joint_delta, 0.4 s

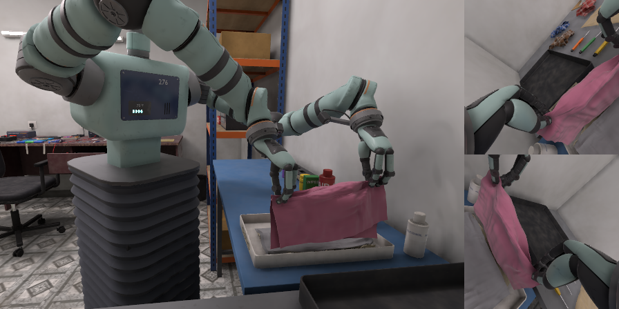R joints 113 24 -110 91 95 -83 146, 528 0 138, 0 0 -100, 92 -40 0, 0, tips 12 34 103, 17 46 105, 4 46 105. L joints 63 25 -15 65 78 -93 7, 659 142 165, 0 0 -100, -73 68 0, 0, tips 14 -35 104, 18 -47 105, 3 -46 105. Torso joints 242. Base. Camera 735 -409 308, -62 76 -19, 78 63 1

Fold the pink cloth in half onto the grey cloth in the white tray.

R482481491492480505518500t502511496i500491497m499496498 L474500498511489520486500t500496499i499503499m500500500 B500500500
